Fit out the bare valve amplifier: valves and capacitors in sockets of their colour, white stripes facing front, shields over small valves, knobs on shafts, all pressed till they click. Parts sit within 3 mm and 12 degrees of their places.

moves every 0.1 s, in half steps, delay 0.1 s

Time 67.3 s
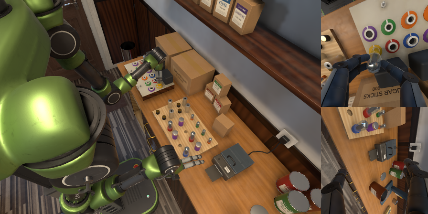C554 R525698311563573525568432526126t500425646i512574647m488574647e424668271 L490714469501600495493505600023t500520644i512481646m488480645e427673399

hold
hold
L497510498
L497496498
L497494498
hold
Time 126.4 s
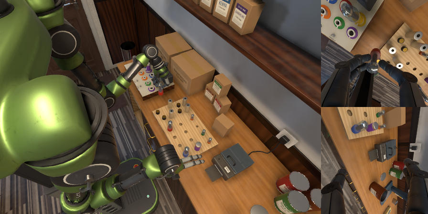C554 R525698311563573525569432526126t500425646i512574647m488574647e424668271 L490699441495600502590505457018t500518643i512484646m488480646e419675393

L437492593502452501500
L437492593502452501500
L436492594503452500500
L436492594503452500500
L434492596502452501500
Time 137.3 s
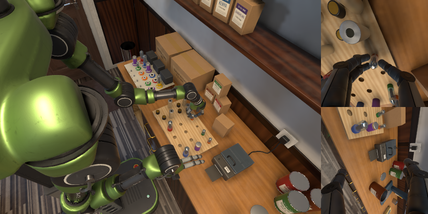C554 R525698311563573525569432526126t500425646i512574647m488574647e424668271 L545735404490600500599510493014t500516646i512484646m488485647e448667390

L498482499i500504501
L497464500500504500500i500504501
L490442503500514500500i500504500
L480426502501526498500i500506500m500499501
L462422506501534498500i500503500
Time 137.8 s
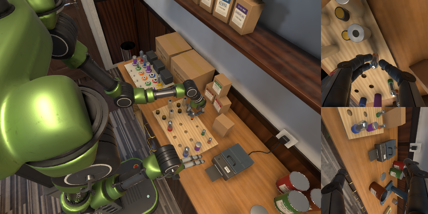C554 R525699311563574525569432526126t500425646i512574647m488574647e424668271 L544726404491600501599509486015t500518645i512488647m488485646e447668390

L445430508501540498500t500489496i500508497m500506498
L433446511501544496500t500478490i500515492m500516493
L424460512502548494500t500470483i500524487m500523489
L422472515502548494500i500524487
L426480516503548492500t500473485i500524487
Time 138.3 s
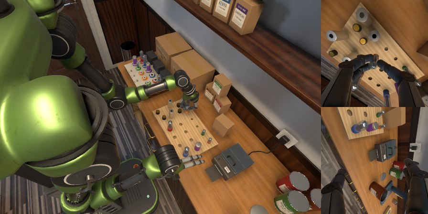C554 R525698311563573525569432526126t500425646i512574647m488574647e424668271 L531715406496600505589506455008t500514643i512490646m488487645e434672390

L431484519506548492500t500474486i500525487m500522490
L437486522507546491500
L443486524509546489500
L449486526509546489500
L452486528511546489500t500479490i500521489m500518492
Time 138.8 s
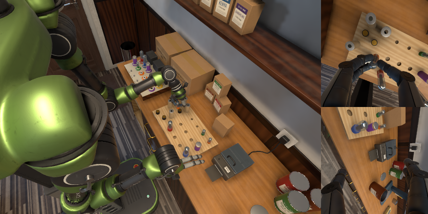C554 R525698311563573525569432526126t500425646i512574647m488574647e424668271 L517711412508599511565503424008t500514643i512490646m488487645e423675389

L455486528514544488500t500483493i500518491m500515494
L459486529516544487500
L462486529517542488500t500482492
L465486531519542489500
L466488530520542491500
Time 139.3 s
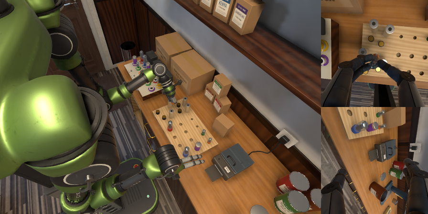C554 R525698311563573525569432526126t500425646i512574647m488574647e424668271 L509709418521596518541508409009t500514644i512490646m488487645e416675387

L469488529521542489500
L470488528523542490500
L472488529526540490500
L475488529527540491500
L475490529527538491500
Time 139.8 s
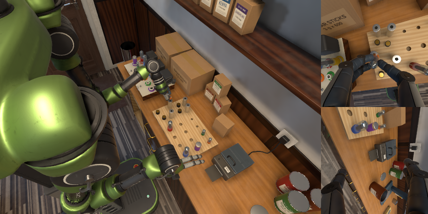C554 R525698311563573525569432526126t500425646i512574647m488574647e424668271 L503706426537589526509525404009t500514644i512490646m488487645e411676385

L478490528529538492500
L478490528531536494500
L479490527532536495500
L479490527532536498500
L477490525532534498500
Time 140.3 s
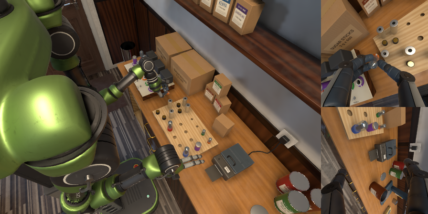C554 R525698311563573525569432526126t500425646i512574647m488574647e424668271 L499704432548581533487544411009t500514644i512490646m488487645e407676382

L479492524534534499500
L480490525534534502500
L480490525535534504500
L480490525535532507500
L482490526535532507500
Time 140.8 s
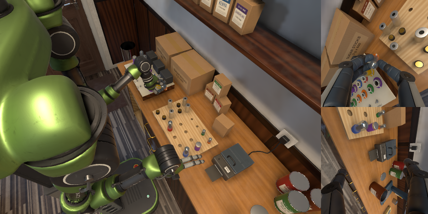C554 R525698311563573525569432526126t500425646i512574647m488574647e424668271 L495702437556573539465564431009t500514644i512490646m488487645e403676379

L482490526535532510500
L480490525534532512500
L480490525533532516500
L479490527532530518500
L477488533532530520500
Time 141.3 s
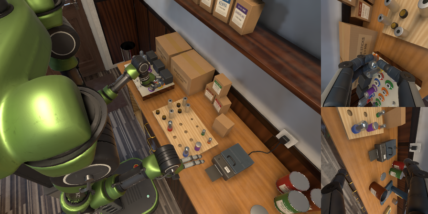C554 R525698311563573525569432526126t500425646i512574647m488574647e424668271 L492700443560568542445573460009t500514644i512490646m488487645e402675378

L466482550533526523500
L457476568533524526500
L450472580533522529500
L448470581532520530500t500479490i500521489m500518492
L447470580528520532500t500476488i500523487m500520490
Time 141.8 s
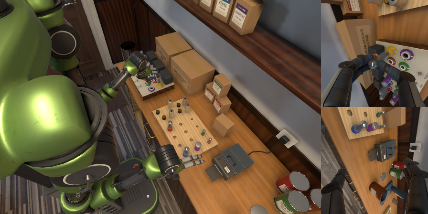C554 R525698311563573525569432526126t500425646i512574647m488574647e424668271 L483695457555568547426567490009t500514644i512490646m488487645e404676379

L449470577524522534500t500474486i500525486m500522489
L452472574519524538500
L454472574515524540500
L457472571509526540500
L457474568506526541500
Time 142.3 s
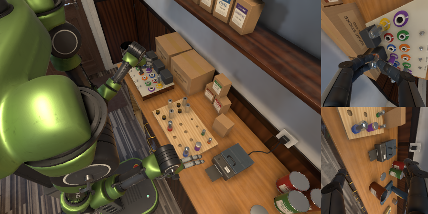C554 R525698311563573525569432526126t500425646i512574647m488574647e424668271 L472689474545576547411544513008t500514644i512490646m488488645e412676387

L458474566502528540500
L460476563497528539500
L462478561491530537500
L463482560488530534500
L463486560485532532500
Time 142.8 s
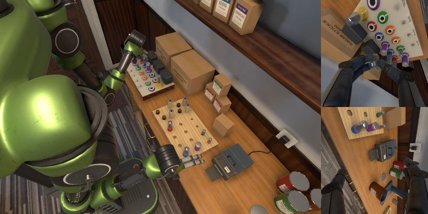C554 R525698311563573525569432526126t500425646i512574647m488574647e424668271 L464685488531588536407519532008t500514644i512490646m488488645e420674400

L464494558484532530500
L464506555483532528500
L467518551485532526500
L471532543484532520500t500476488i500523487m500520490
L476540534485530519500t500481492i500520490m500516493
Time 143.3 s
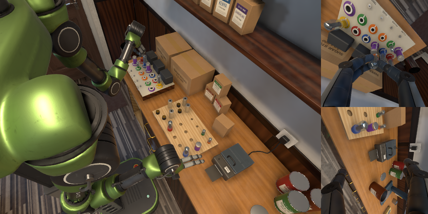C554 R525698311563573524569432526126t500425646i512574647m488574647e424668271 L456688500519597517415507553008t500514644i512490646m488487645e424670412

L484530520489520511500
L493516509t500478490i500522488m500518492
Lt500478490i500521489
Lt500482493i500518491m500515494
hold
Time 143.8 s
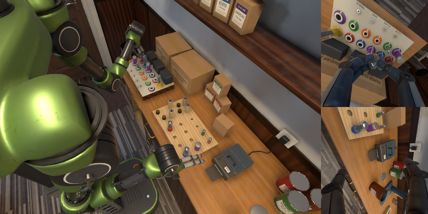C554 R525698311563573524569432526126t500425646i512574647m488574647e424668271 L454692503515598511420506560009t500515644i512490646m488488645e424669415

hold
hold
hold
L501498496
hold
hold
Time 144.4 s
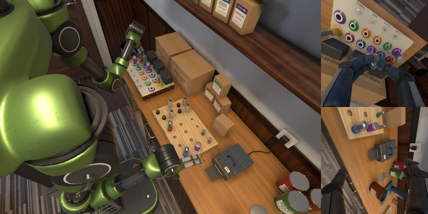C554 R525698311563573524569432526126t500425646i512574647m488574647e424668271 L455692502515598511420506560009t500515645i512490646m488488645e424669414

hold
hold
L496526502493514505500
L494558508487528510500
L494582508482536514500
L496590505480536512500t500480491i500519490m500516493
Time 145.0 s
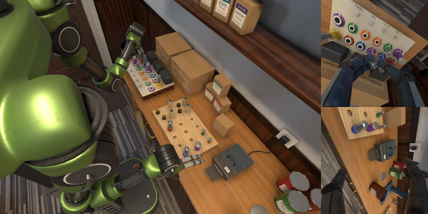C554 R525698311563573524569432526126t500425646i512574647m488574647e424668271 L454698503512599505426506567009t500515645i512490646m488488645e424669415

L499586502483530509500t500477488i500522488m500518491
L498578499486524504500t500474486i500524487m500520490
L498560499493514502500t500473486i500525486m500521490
L498542499t500474486
L500522497t500476488i500523487m500520491
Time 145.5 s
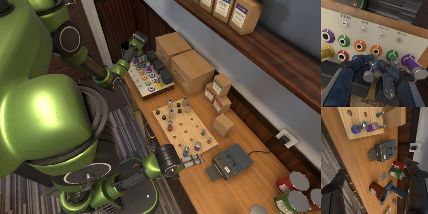C554 R525698311563573524569432527126t500425646i512574647m488574647e424668271 L454716504506599492439511579008t500514644i512490646m488488645e424668417

Lt500482491i500519490m500515493
Lt500482492i500518491m500514494
hold
hold
L498508496500492500500
L497516495500486500500
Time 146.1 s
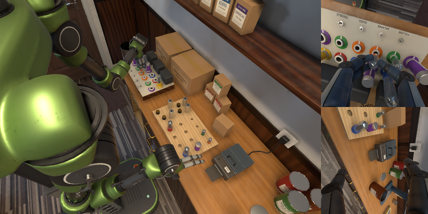C554 R525698311563573524569432527126t500425646i512574647m488574647e424668271 L454717503506599492439510579009t500515644i512490646m488488645e424669416

L497520495500486500500
L498518496
L498516496
L500514497
L500516497t500479490i500521489m500517492
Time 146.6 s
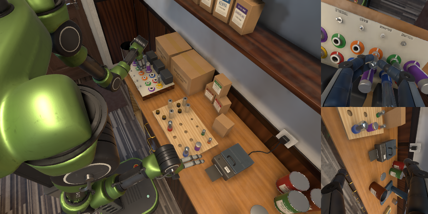C554 R525698311563573524569432526126t500425646i512574647m488574647e424668271 L454721503507599493434510574009t500515644i512490646m488488645e424668416

L500520497t500476488i500523488m500519491
L500524497t500474486i500525486m500521490
L500524497
L500520497
L500518497t500473484i500523488
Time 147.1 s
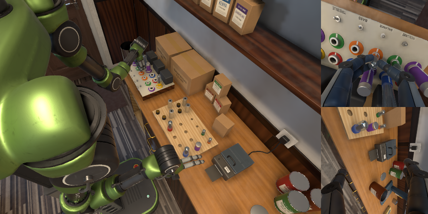C554 R525698311563573525569432526126t500425646i512574647m488574647e424668271 L454723503507600493434510574008t500514644i512491646m488488645e425668416

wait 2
L500518497
hold
L500512497
L500500497
L500494497
hold
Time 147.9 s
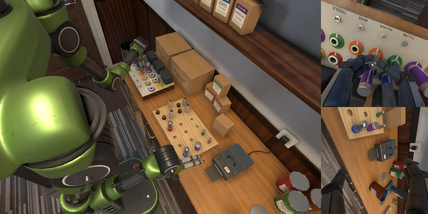C554 R525699311563573525569432526126t500425646i512574647m488574647e424668271 L454723503507599492434510574008t500514643i512490645m488488645e425669416

hold
Lt500478489i500519491m500517493
Lt500481492i500516493m500514494
hold
Lt500485494i500513495m500511496
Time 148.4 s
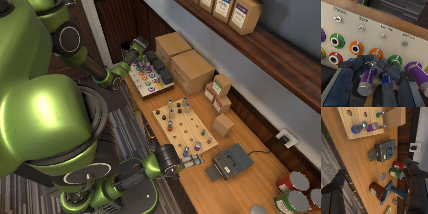C554 R525698311563573524569432526126t500425646i512574647m488574647e424668271 L454722503507599492434510574011t500516644i512489647m488486646e425669416

L498498499t500495498i500504499m500504499
L498500499t500501500i500499500m500499500
Lt500502500i500498500m500498500
L498496499t500503499i500497499m500497499
L500484497t500504500i500496500m500497500
L501468496t500514501i500482500m500486500
L505456484503496500500t500516502i500475500m500483501
L512454466504490498500t500512501i500483500
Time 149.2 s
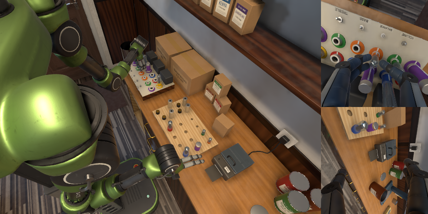C554 R525698311563574524569432527126t500425646i512574647m488574647e424668271 L454719503507599493434510574030t500525644i512478647m488477646e425669416

L525460436507482498500i500493500
L537468412508476496500
L547478392512470492500t500501500m500499500
L552486383513466487500
L550494382514464483500
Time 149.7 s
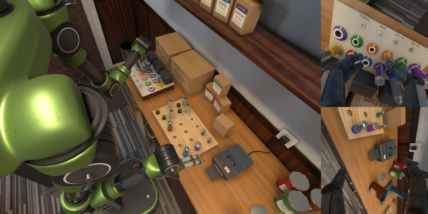C554 R525698311563573524569432526126t500425646i512574647m488574647e424668271 L461712487511599501423508563050t500534645i512466647m488467647e422673403

L547496386515462478500
L543498394514464476500
L540498401514464473500
L538498407512466469500
L537500412509466466500
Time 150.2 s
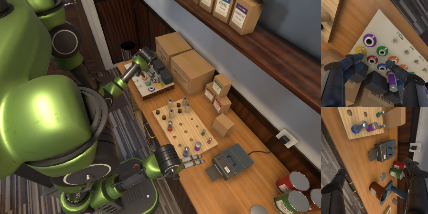C554 R525698311563573524569432526126t500425646i512574647m488574647e424668271 L472711464525595518410516542050t500534645i512466647m488467647e413676387

L534500415506468464500
L533500416503470464500
L533498419499472463500
L533498419494472462500
L533498419489472463500
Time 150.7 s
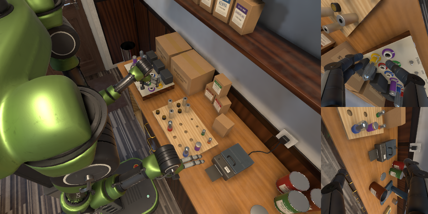C554 R525698311563573524569432526126t500425646i512574647m488574647e424668271 L480711446543585529410538521050t500534645i512466647m488467647e401675379

L533500419483472466500
L535498420478472470500
L536498419472472470500
L536498419470472474500
L536498419467474477500
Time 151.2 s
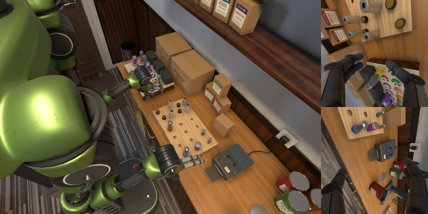C554 R525698311563573524569432526126t500425646i512574647m488574647e424668271 L488711429556577530420560495050t500534645i512466647m488467647e395675377

L536498419464474481500
L538498420462476483500
L539498419461476485500
L539498419462476487500
L539496419459474491500
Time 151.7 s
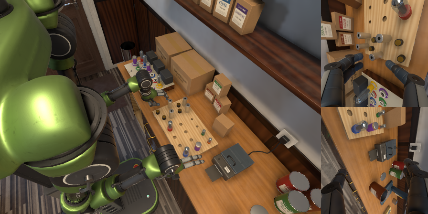C554 R525698311563573524569432526126t500425646i512574647m488574647e424668271 L497710409561576521434564461050t500534645i512466647m488467647e395675379

L540496417459474493500
L540496417460474499500
L541496415461476505500
L543496417463474511500
L543496417464474517500
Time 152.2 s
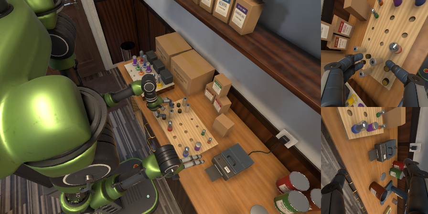C554 R525698311563573524569432526126t500425646i512574647m488574647e424668271 L505710393559580512444550434050t500534645i512466647m488467647e401675382

L544496415467474522500
L544494415470474525500
L544494412475472529500
L544494412478472531500
L545496411484472533500
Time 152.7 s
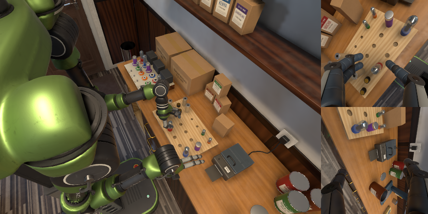C554 R525698311563573524569432526126t500425646i512574647m488574647e424668271 L515709374542591504454525415050t500534645i512466647m488467647e418675384

L545496408487472536500
L546496404491472537500
L547498402496474535500
L545502408500476533500
L539506416502480527500
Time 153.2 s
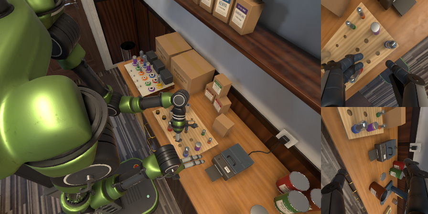C554 R525699311563574524569432526126t500425646i512574647m488574647e424668271 L525709354515599503469508405050t500534645i512466647m488467647e440670379

L527514437503486522500
L517520460502492514500
L508526481
L502526494
L497520500500500500500
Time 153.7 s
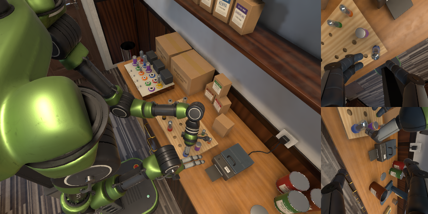C554 R525699311563574525569432526126t500425646i512574647m488574647e424668271 L530713343501600506476506403050t500534645i512466647m488467647e449666375

hold
hold
hold
hold
hold
hold
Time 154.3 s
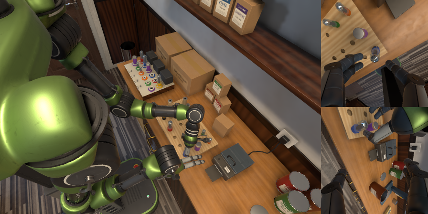C554 R525699311563573525569432526126t500425646i512574647m488574647e424668271 L530716343501600506476506403050t500534645i512466647m488467647e449666375

L496500502
hold
L496498502
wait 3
L497510500t500496500i500504500m500504500
L497522500i500505500m500505500
L496536499t500496500i500505500m500505500
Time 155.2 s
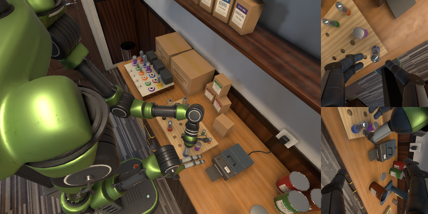C554 R525699311563573525569432526126t500425646i512574647m488574647e424668271 L529717343501600506476506403045t500531645i512469647m488469647e449667375

L496544499t500496500i500505500m500505500
L497544500t500496500i500505500m500505500
L497538500t500496500i500505500m500505500
L499524502t500496500i500505500m500505500
L497512500t500496500i500505500m500505500
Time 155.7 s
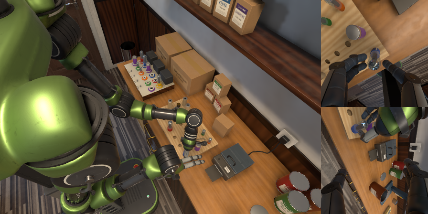C554 R525699311563574525569432526126t500425646i512574647m488574647e424668271 L529726343501600506476506403031t500525645i512477647m488477647e448667375

Lt500496500i500505500m500505500
Lt500496500i500505500m500505500
Lt500496500i500505500m500505500
L497496500t500501500i500505500m500501500
L497484500t500495498i500504498m500505498
L497468500500504497500t500482493i500513495m500514495
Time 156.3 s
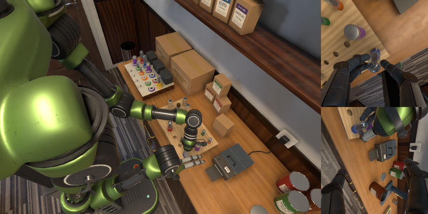C554 R525699311563573525569432526126t500425646i512574647m488574647e424668271 L529726343501600506476506403024t500523645i512482647m488481647e448667375

L495450503497510488500t500471486i500519491m500521491
L491438508495516481500t500474488i500519492
L485432519494522472500i500520491m500521491
L480432528494526469500
L473440540498528468500t500473487i500522490m500524490
